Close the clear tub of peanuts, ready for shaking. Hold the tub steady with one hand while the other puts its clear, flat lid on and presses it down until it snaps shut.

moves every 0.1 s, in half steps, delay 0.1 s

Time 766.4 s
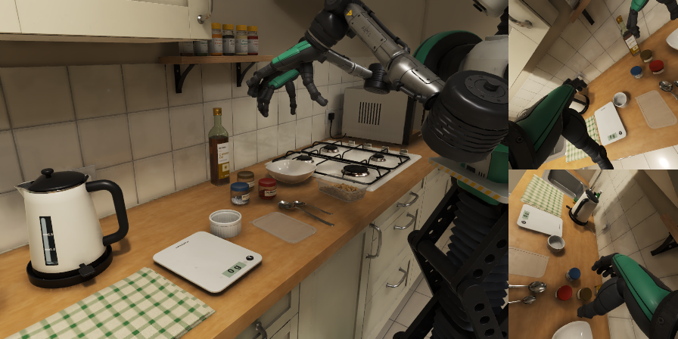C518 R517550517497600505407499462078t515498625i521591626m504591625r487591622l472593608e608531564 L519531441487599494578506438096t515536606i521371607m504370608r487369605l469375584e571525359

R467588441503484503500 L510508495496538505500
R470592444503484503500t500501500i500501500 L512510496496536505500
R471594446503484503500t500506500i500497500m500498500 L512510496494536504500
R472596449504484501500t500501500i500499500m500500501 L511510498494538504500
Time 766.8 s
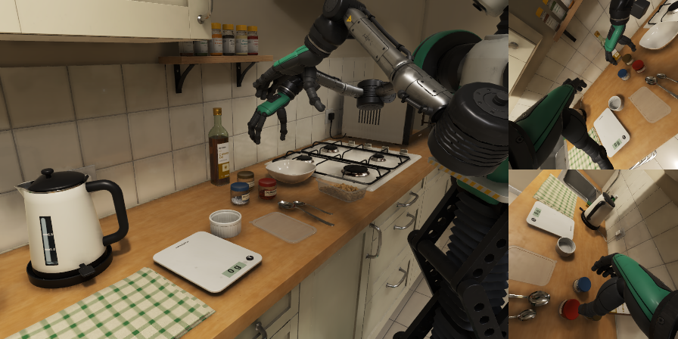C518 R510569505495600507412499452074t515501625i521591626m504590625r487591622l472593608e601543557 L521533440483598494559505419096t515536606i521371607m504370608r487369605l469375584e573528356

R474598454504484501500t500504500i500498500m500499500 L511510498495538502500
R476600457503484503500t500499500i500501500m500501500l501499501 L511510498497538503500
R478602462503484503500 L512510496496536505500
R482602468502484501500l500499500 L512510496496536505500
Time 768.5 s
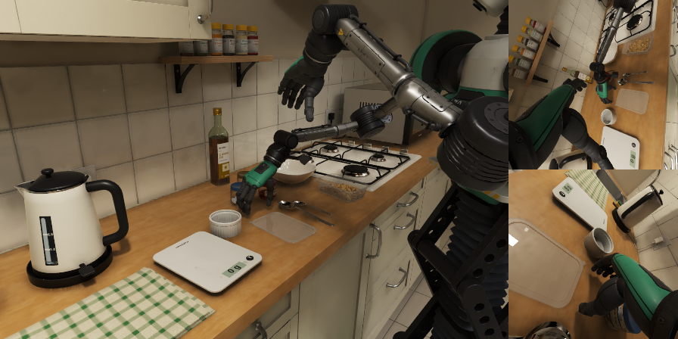C518 R502615491492599510423500437071t515503625i521590626m504590625r487591622l473589609e597560542 L525537439474597498507500400096t515536606i521371607m504370608r487369605l469375584e575531354

R499524502
R499518502
hold
R500504500500498500500
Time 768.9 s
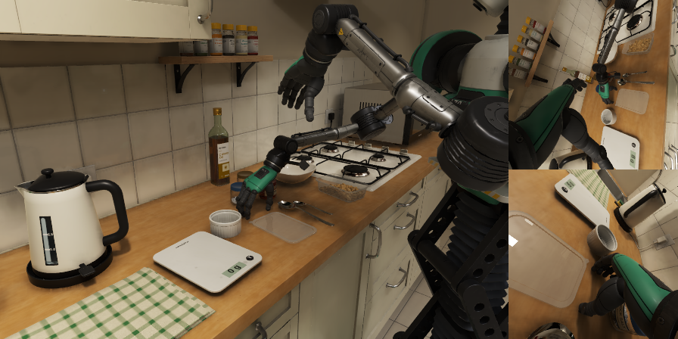C518 R501618491491599509423499436072t515503625i521590626m504590625r487591622l473589609e598560542 L525537439474597498507500400096t515536606i521371607m504370608r487369605l469375584e575531354

hold
hold
hold
R503504497t500505500i500498500m500498500
R511504489t500510500i500496500m500497500
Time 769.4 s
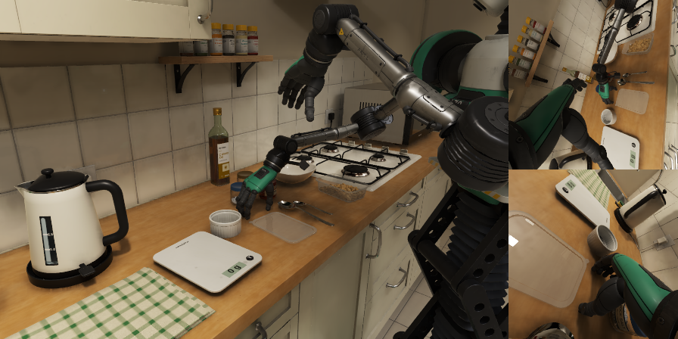C518 R501618491491599509423499436072t515503625i520590626m504590625r487591622l473589609e597560542 L525537439474597498507500400096t515536606i521371607m504370608r487369605l469375584e575531354

R521502478i500495500
R529504468500496500500i500497500m500499500
R536504460498492499500t501501500i501500500m500501500
R544506450499490497500t502498500i501502500
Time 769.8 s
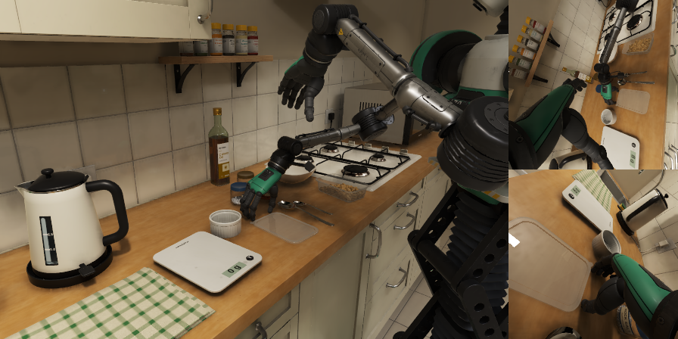C518 R505618486491599509424499435060t513511625i520586626m504588625r487591622l473589609e599561542 L525537439474597498507500400096t515536606i521371607m504370608r487369605l469375584e575531354

R548508445501488498500t502493500i501504500m500502500
R549508443500486500500i500503500
R551508444498486499500
R551510442499486497500
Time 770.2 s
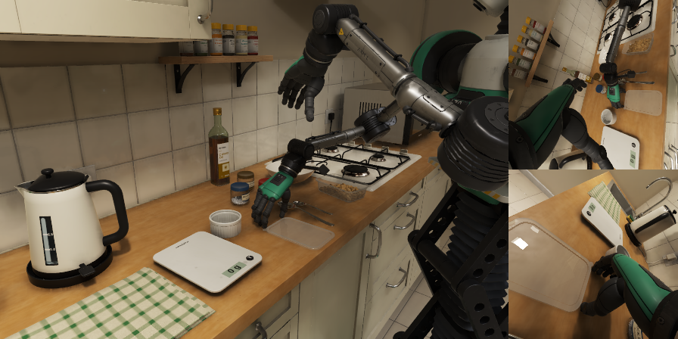C518 R515618474490599507431498428071t512504624i520590625m504590625r487591622l473589609e602563541 L525537439474597498507500400096t515536606i521371607m504370608r487369605l469375584e575531354

R547510447501488498500
R543510454501490498500
R535510464499492497500
R528508472499494497500
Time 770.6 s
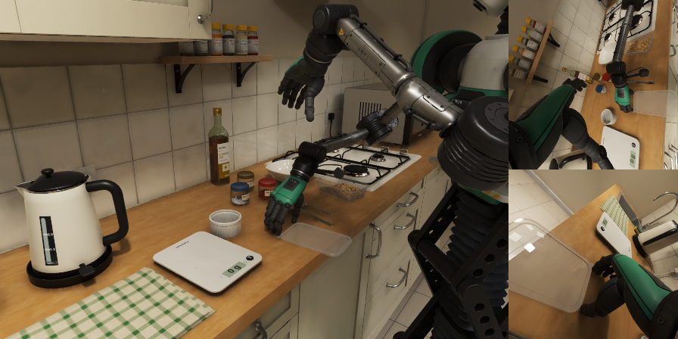C518 R523618465489599507436498423072t512503624i520590625m504590625r487591622l473589609e603565540 L525537439474597498507500400096t515536606i521371607m504370608r487369605l469375584e575531354

R520508482501496498500
hold
hold
hold
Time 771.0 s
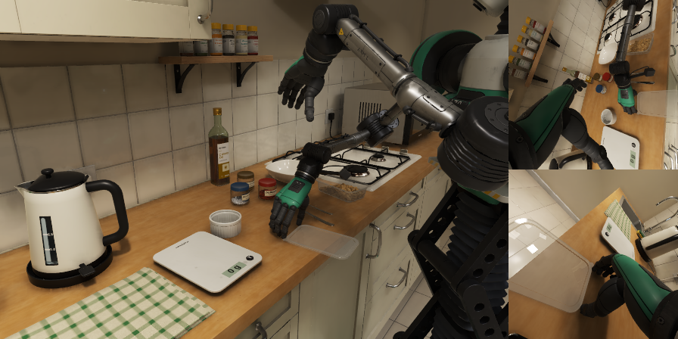C518 R525618463489599507438498422072t512503624i520590625m504590625r487591622l473589609e603566540 L525537439474597498507500400096t515536606i521371607m504370608r487369605l469375584e575531354

R508508495
R514508490
R517508489
R514508490
hold
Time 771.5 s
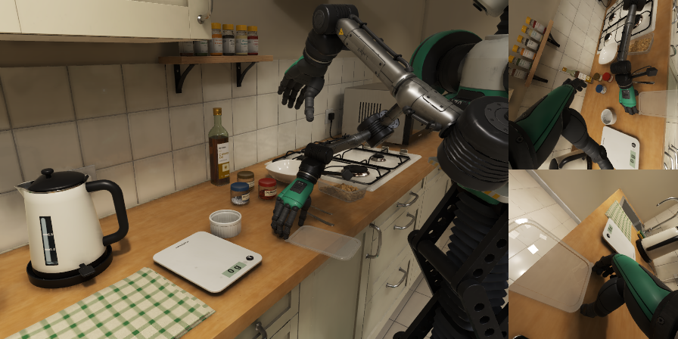C518 R527618462489599507438498422072t512503624i520590625m504590625r487591622l473589609e604566539 L525537439474597498507500400096t515536606i521371607m504370608r487369605l469375584e575531354

hold
hold
R499502502i501500500m500501500l499504499
R493496506t503492500i501509498m500510498r500509498l499512495
R494486504t501476495i501520494m500526492r500522494l498525486
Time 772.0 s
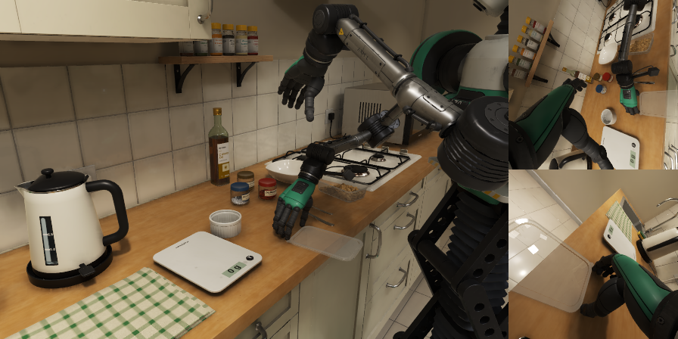C518 R527618462490599507438499422072t513503624i520591625m504590625r487591622l473590609e604566539 L525537439474597498507500400096t515536606i521371607m504370608r487369605l469375584e575531354

R501474498t501468489i500530488m500529490r500533487l498530479
R523474485499498497500t500473486i500524489m500527488r500526489
R545480472497496497500t499485490i500517490r500515492
R561490463496496494500t499494494r500506496l499504495
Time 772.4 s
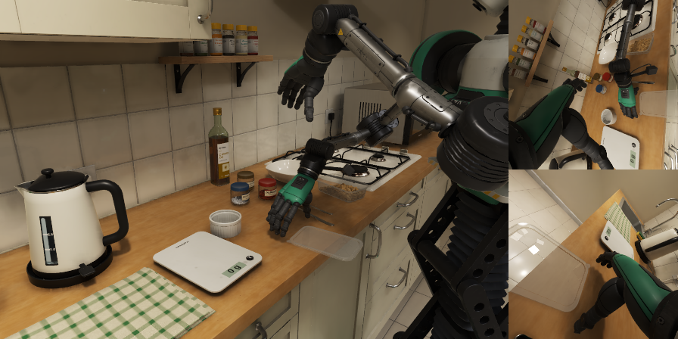C518 R529614460491599506439499421096t515470613i521621614m504623614r487624610l471620589e604566540 L525537439474597498507500400096t515536606i521371607m504370608r487369605l469375584e575531354

R567496459496496492500t501498497m500502498
R567500457495494492500
R563504457494494493500
R559506462496496494500
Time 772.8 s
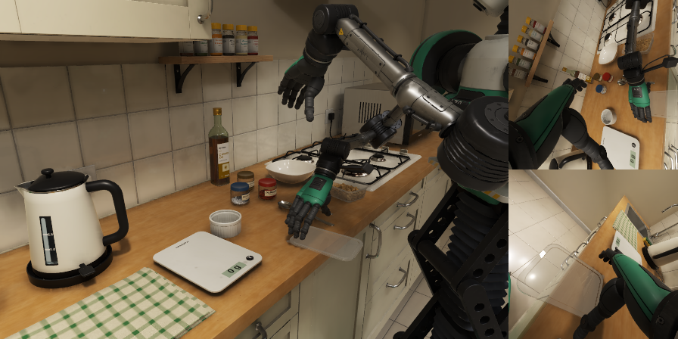C518 R542613452495600503441499419096t515467609i521626610m504627611r487628607l471621589e608568539 L525537439474597498507500400096t515536606i521371607m504370608r487369605l469375584e575531354

R553506466496496494500
R547506472498496495500
R539508476498496495500
R530510481
